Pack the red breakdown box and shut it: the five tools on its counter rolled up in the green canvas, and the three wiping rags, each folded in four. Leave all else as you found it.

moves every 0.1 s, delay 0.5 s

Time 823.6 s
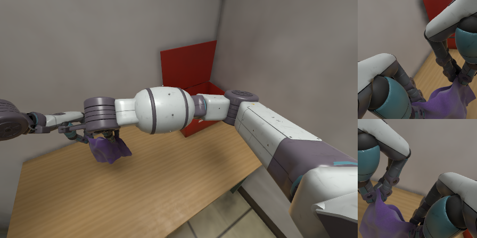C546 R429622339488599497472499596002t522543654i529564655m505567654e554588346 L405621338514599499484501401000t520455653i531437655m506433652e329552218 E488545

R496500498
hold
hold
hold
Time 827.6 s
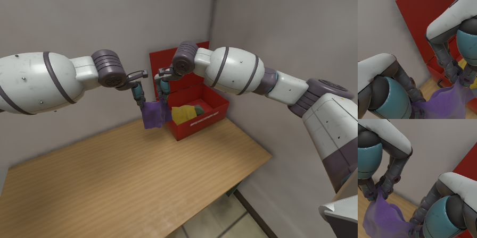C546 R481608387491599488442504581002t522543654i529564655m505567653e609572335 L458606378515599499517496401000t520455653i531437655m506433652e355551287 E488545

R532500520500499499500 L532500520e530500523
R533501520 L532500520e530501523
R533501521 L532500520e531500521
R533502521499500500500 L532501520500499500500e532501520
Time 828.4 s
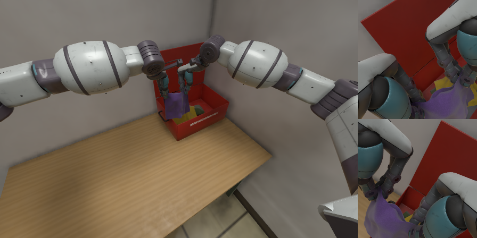C546 R508608405492599487440506579002t523543654i529564655m505567653e622569328 L485606395515599498520495402000t520455653i531437655m506433652e381551310 E488545

R521510512 L520510513e522506509
R518516510 L517517511500500500500e519509508
R516517510499500499500 L515518510
R510521507 L509521507499500499500
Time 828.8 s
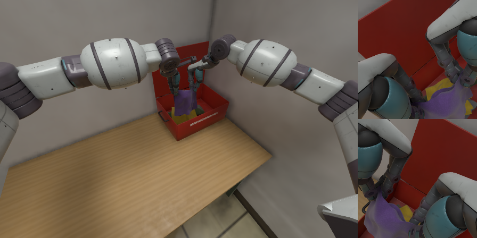C546 R521609413492599486440507579002t523543654i529564655m505567653e626568325 L498607403515599497520494402000t520455653i531437655m506433652e394551318 E488545

R505524504499500499500 L504524503
R501524501499500499500 L500525501499500499500
R500523500 L499524500
R500524500499500499500 L499524500499500499500e501510499
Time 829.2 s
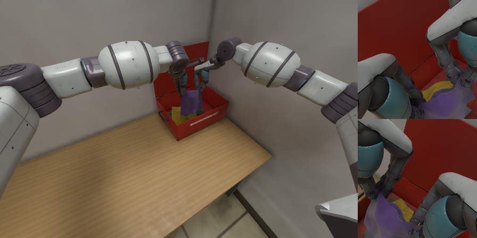C546 R529613418493599485439507579002t523543654i529564655m505567653e627569323 L506612408516599496520493402000t520455653i531437655m506433652e403554322 E488545

R501524501499500499500 L500524500
R501520501 L500519501499500500500
R501516500 L500515500499500500500
R500508500 L500508500
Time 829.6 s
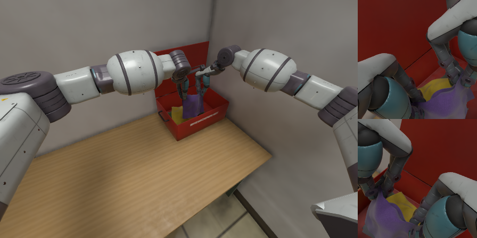C546 R531623419494598483439510579002t523543654i529563655m505567653e627572323 L508621409517598494520491402000t520455653i531437655m506433652e407559323 E488545

hold
hold
hold
hold
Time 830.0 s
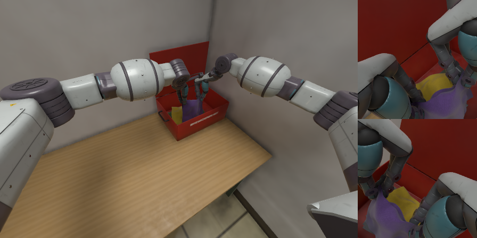C546 R531632419494598481439511579002t522543654i529563655m505567653e626575323 L508630409517598493520489403000t520455653i531437655m506433652e407563323 E488545

R501501500499500500500
hold
hold
hold
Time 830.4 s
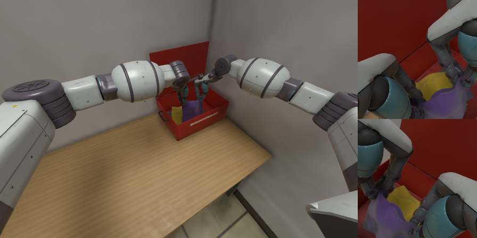C546 R531633419494598482439511579002t522543654i529563655m505567653e625576323 L508631409518598493520489403000t520455653i531437655m506433652e408565323 E488545

hold
R499503502 L499504501
R498507504500500499500 L498509503499500500500
R497512506 L497515505
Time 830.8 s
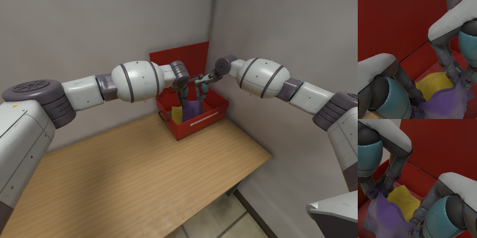C546 R531633419494598481439512579002t522543654i529563655m505567653e625576323 L508631409518598493520489403000t520455653i531437655m506433652e408565323 E488545

R497515507499500499500 L496516506498501499500
R497517508 L496518506
R497517507499500499500e490503506 L496518506498500499500e502507500
R497517506499500499500 L497518505498500499500
R498515505499500499500 L496516505498500499500
R498515504498500499500 L497515504
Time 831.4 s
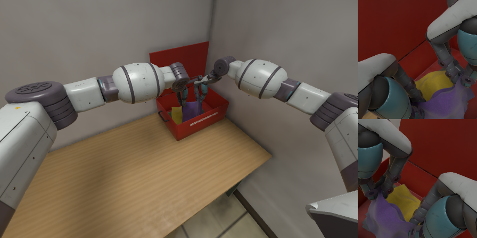C546 R531635420495598481440512579002t522543654i529563655m505567653e624577324 L508634410518598492520488403000t520455653i531437655m506433652e408567323 E488545

R498514504498500499500 L497514503498500499500
R498513504498500499500 L497513503
R498513505498500499500 L497513504498500499500
R497512506 L497512506
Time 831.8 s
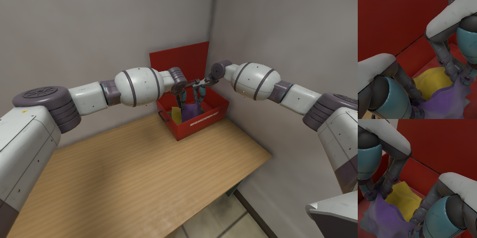C546 R529642423496598479440514579002t522543654i529563655m505567653e620579326 L507641412519598489519485403000t520455653i531437655m506433652e410570322 E488545

R497510508499500499500 L496510508499500499500
R496509509 L495509509
R496507510 L495508509e505501501
R496506509500499499500 L495506508500500500500e504499501
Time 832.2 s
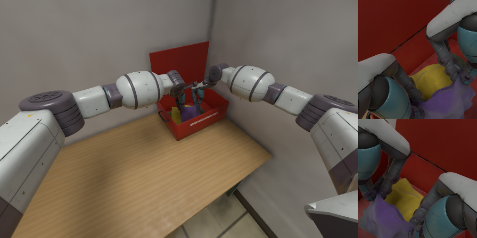C546 R528648424497597476440517578002t522543654i529563655m505567653e616581328 L505647414520597486519482403000t520455653i531437655m506433652e411573322 E488545

R498503507 L496503507
R499502504
L499501501
L500499500500500500500
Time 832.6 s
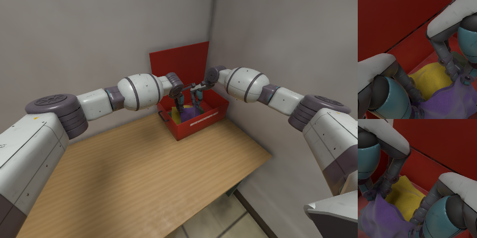C546 R527652427498597474440519578002t522543654i529563655m505567653e612583330 L504651417521597485519480404000t520455653i531437655m506433652e413576322 E488545

hold
hold
hold
R499502502 L498502502499500500500
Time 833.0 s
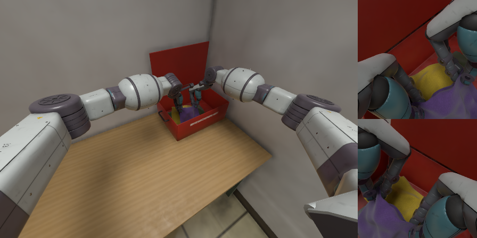C546 R526654430498596474440520577002t522543654i529563655m505567653e608584332 L503653420521596484519480404000t520455653i531437655m506433652e414576322 E488545

R498504505499500499500 L497504505
R496507509498500499500 L495506508499500499500
R496508511498500499500 L494507511498500499500
R495509512 L493508512
R495509512499500499500 L494508512
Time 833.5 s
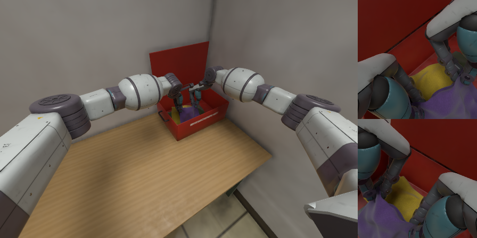C546 R526654430498597474440520577002t522543654i529563655m505567653e608584332 L503653420521596484519480404000t520455653i531437655m506433652e414576323 E488545

R495508511499500499500 L494508511499500500500
R495508511499500499500 L494508510499500499500
R495508511499500499500 L494508510499500499500
R495508511 L493508510
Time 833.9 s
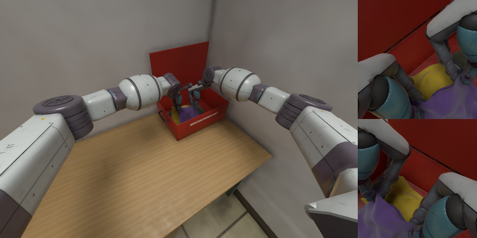C546 R524656433499596472440522577002t522543654i529563655m505567653e603585335 L502655423522596482519478404000t520455653i531437655m506433652e416577323 E488545

R495507511 L494507511
R496507510 L494507510500500500500
R497507509 L495507509
R496506509 L495506509
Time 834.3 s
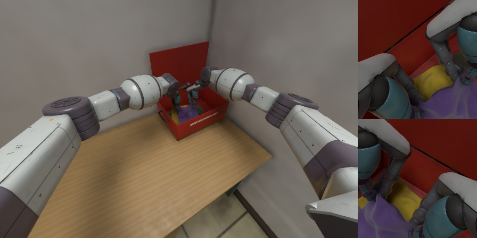C546 R522659438500595470440524577002t522543654i529563655m505567653e595586338 L500659427523595480518476405000t520455653i531437655m506433652e420579323 E488545

R496504508 L495504508
R497504506 L496504506
R499502504
hold
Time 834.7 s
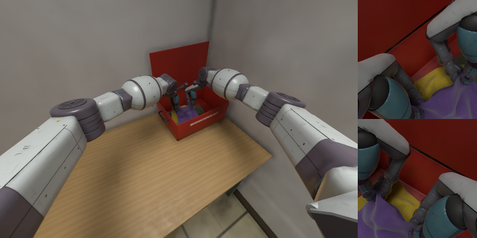C546 R520663442500595469441525577002t522543654i529563655m505567653e588587340 L498662431524595480518475405000t520455653i531437655m506433652e424581324 E488545

hold
hold
hold
hold
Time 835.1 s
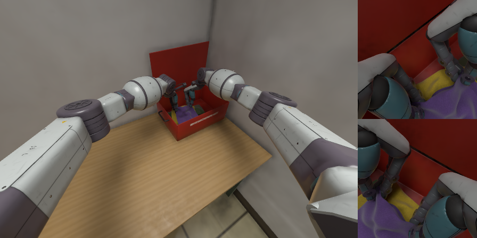C546 R519665445500595469441525577002t522543654i529563655m505567653e582587341 L496664434524595480518475405000t520455653i531437655m506433652e428582324 E488545

R500502502t502530489i500480491m501494497 L498502502t505472489i498520491
R500503503502500500500t501520494i501491496m501497499 L498503503501500501500t503482495i498509496m500502500
R499504504502500501500t499507498i501505500m500502501 L497504503502500501500t502495499i500497499m500498502e500498501
R499504503503500501500t498503499i500504499m500502501 L498504503503500501500t502499500i501494500e498498501
